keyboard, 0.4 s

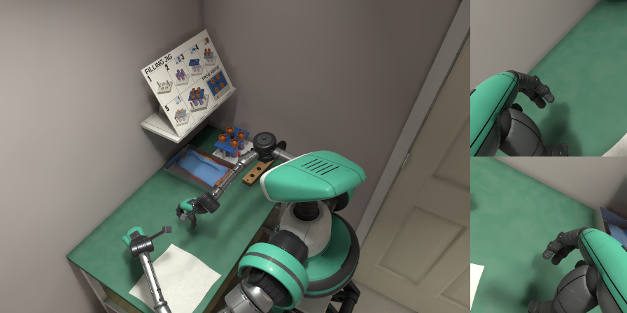R -182 1177 823, -9 99 -6, -69 -2 73, 58, tips 15 10 125, 24 83 125, 6 84 125, -10 40 66, -21 39 60. L -340 1176 718, 0 98 18, 59 14 -79, 57, tips 15 -11 124, 24 -83 125, 6 -83 125, -10 -40 66, -21 -39 59. Base. Camera 1273, 1 70 71, 100 -1 0

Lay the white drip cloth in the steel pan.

B -41 51 11.0
